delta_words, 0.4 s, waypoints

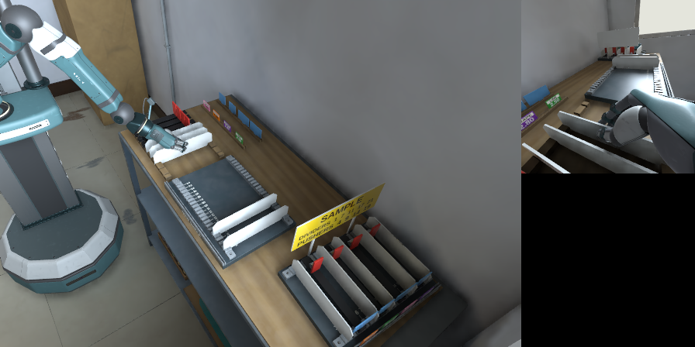R -226 886 995, 51 70 49, 65 7 -76, 0, tips 15 39 125, 24 53 125, 6 53 125. Base. Camera 948, 5 72 70, 100 -7 0

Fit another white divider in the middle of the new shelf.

R right 2 up 17 near 2 tipaway 0t501515494i499494497m499492496 B500500500
